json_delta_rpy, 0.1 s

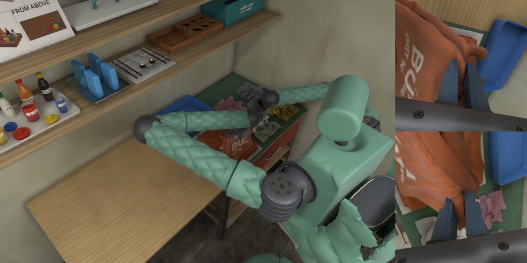R 637 -204 346, 51 14 -85, 82 22 53, 11. L 585 -23 345, 50 13 -85, 82 22 52, 9. Base. Camera -182 750 1440, 57 -42 -71, -59 -81 0

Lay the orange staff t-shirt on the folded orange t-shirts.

{"right": {"position": {"x": 0.6, "y": 0.3, "z": -0.3}, "grip": 0.06}, "left": {"position": {"x": 0.5, "y": 0.3, "z": -0.3}, "grip": 0.05}, "base": {"forward": -9.7, "left": -8.2, "turn_left": -1.8}}
